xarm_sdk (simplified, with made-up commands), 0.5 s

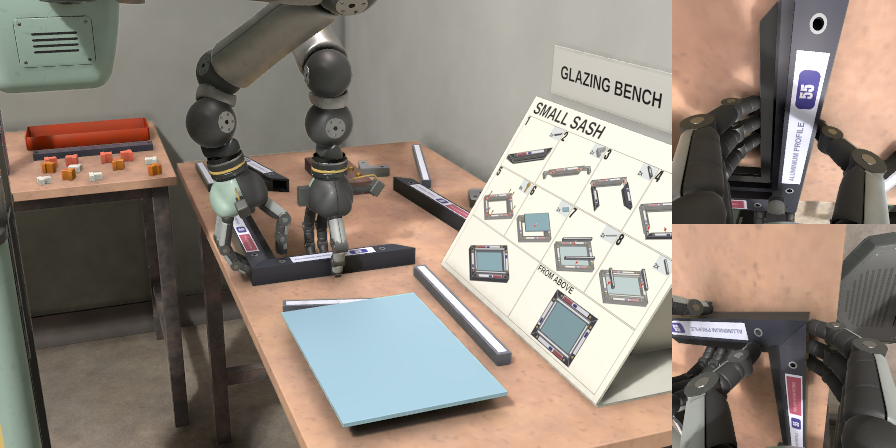R 321 -77 43, 28 -1 -96, -96 1 -28, 49, tips 0 -34 145, 23 32 147, 0 32 147, -23 32 146. L 440 -80 19, 0 0 -100, -1 -100 0, 53, tips 0 38 145, 23 -33 147, 0 -33 147, -23 -33 147. Base. Camera 84 -1267 548, 28 89 -35, 95 -30 -1
right.set_servo_cartesian([321.5, -76.6, 42.7, -163.7, -0.5, -90.8])
right.set_gripper_position(327)
right.move_thumb(0.0, -34.5, 144.9)
right.move_index(23.0, 31.9, 146.8)
right.move_middle(0.0, 31.7, 146.5)
right.move_ring(-23.0, 32.1, 146.5)
left.set_servo_cartesian([440.2, -79.6, 18.6, -179.8, 0.2, -0.3])
left.set_gripper_position(355)
left.move_thumb(0.0, 37.6, 144.6)
left.move_index(23.0, -32.7, 146.7)
left.move_middle(0.0, -32.7, 146.6)
left.move_ring(-23.0, -32.8, 146.5)
base.move(0.0, 0.0, 0.0)

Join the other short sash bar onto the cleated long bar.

right.set_servo_cartesian([320.5, -76.9, 42.4, -163.7, -0.5, -90.8])
right.set_gripper_position(332)
right.move_thumb(0.0, -35.2, 144.9)
right.move_index(23.0, 32.5, 146.2)
right.move_middle(0.0, 32.3, 146.0)
right.move_ring(-23.0, 33.1, 146.5)
left.set_servo_cartesian([435.9, -56.4, 76.2, -179.9, 0.2, -0.3])
left.set_gripper_position(354)
left.move_thumb(0.0, 36.7, 144.7)
left.move_index(23.0, -32.9, 146.7)
left.move_middle(0.0, -33.0, 146.6)
left.move_ring(-23.0, -32.9, 146.5)
base.move(0.1, 0.2, 0.0)
